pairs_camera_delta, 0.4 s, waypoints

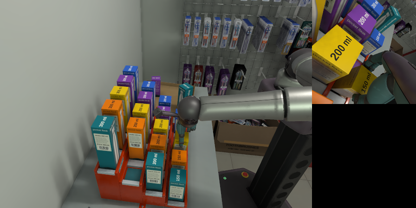R 100 133 824, 0 86 52, 12 -51 85, 47, tips 16 14 124, 24 77 125, 6 76 125, -10 43 56, -22 42 51. Base. Camera 721, 1 -81 -59

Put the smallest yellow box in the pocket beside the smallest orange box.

position x=+2 y=+7 z=+5 rotation rx=+0.1 ry=+1.6 rz=-2.1 grip=-15 thumb thumb_x=+1 thumb_y=+19 thumb_z=-3 index index_x=-1 index_y=-11 index_z=-2 middle middle_x=+0 middle_y=-9 middle_z=-2 ring ring_x=+0 ring_y=+0 ring_z=+0 little little_x=+1 little_y=-1 little_z=+1
